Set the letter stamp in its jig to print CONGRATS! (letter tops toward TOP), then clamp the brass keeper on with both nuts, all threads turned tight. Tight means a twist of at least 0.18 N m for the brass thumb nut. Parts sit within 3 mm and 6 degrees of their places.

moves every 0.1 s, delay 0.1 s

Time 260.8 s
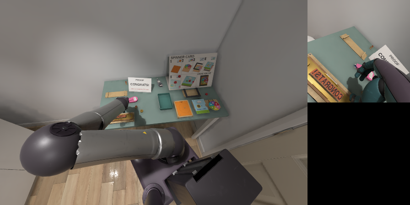C555 R446664355500600500465500594039t515520624i524574625m506574625r490540566l478539560e448556265 E468556

R562509520500466501500
R565513521501464501500
R557519517501469501500
R543525512500477501500
R527528506499485501500
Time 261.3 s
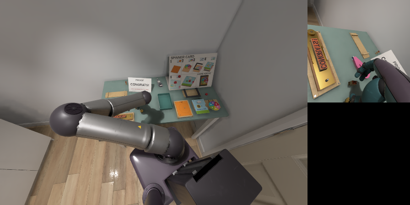C556 R469670363500600501427500569039t515520624i524574625m506574625r490540566l478539560e439572298 E468556

R514529502
R506526500
R502520499500500500500
R501513500
hold
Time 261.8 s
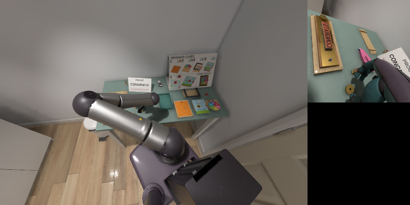C556 R474681364500600500421500562039t515520624i524574625m506574625r490540566l478539560e438581309 E468556

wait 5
R501500500
hold
hold
R502503499e498507500
R502507499
R503513499
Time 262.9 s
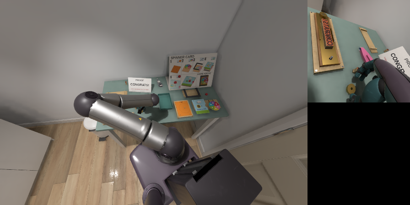C556 R474682364500600500421500562039t515520624i524574625m506574625r490540566l478539560e438583309 E468556

R503516499500499500500
R503516499
R502512499
R501507500
hold
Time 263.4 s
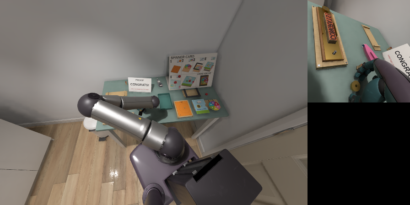C556 R475688363500600500421500561039t515520624i524574625m506574625r490540566l478539560e437588312 E468556

hold
Rt500504500i500495500m500495500
hold
Ri500495500
Rt500503500i500495500m500495500
Rt500503500i500495500m500495500
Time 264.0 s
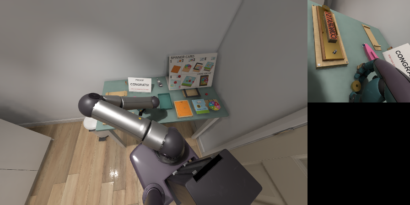C556 R474688364500600500421500561031t515523624i524570625m506569625r490540566l478539560e437588312 E468556

Rt500503500i500494500m500495500
Rt500503500i500494500m500495500
Rt499503500i500494500m500495500
Rt499504500i499493499m500495500
Rt500499500i499493499m500500499
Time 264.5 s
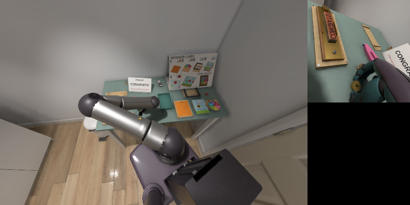C556 R474688364499600500421500561021t515526624i524564626m506562626r490540566l478539560e437588312 E468556

Rt500501500i500497500m500499500
Rt500507498i499497499m500496498r500500499l501501499
Rt501515497i499495498m500493498r500500497l501500497
Rt502519495i498492497m500491497
R502500499r500500497l501500497
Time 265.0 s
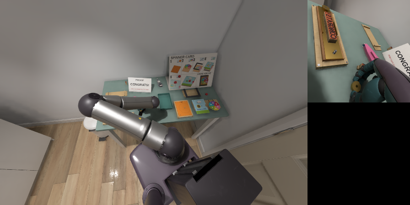C555 R474688364500600500421500561019t515527624i524561626m506560625r490540565l479539559e437588312 E468556

R501495499i499490497m500491496r500500497l501501497
R501487499t501517495i499490497
R501474500t501515496i499491497m499493497r500500497l500500498
R500463499t500513497i498493498m499494498r500501497l500500498
R494457495l500500498e502465470
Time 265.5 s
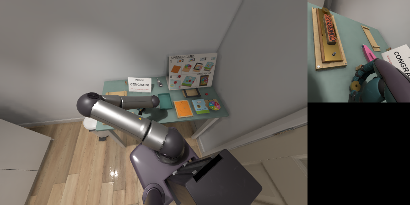C556 R474685364500600500421500561017t516528624i524561626m507559625r490540560l479540554e438584311 E468556

R485457488r500501498l500501498
R471464479r500501498
R459474471500501500500
R455487469
R459498472i499493498m500494497r499501499l500501499
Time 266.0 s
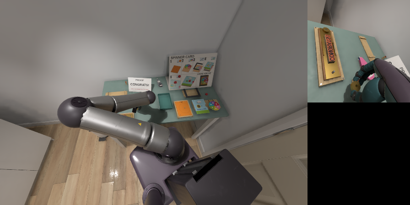C556 R464668356500600500421500561018t515528624i524561626m506560626r490541557l479541552e439567285 E468556

R472507480e498502461
R484511488e495510479
R494511495e493513492
R498509498e495509499
Re498504501
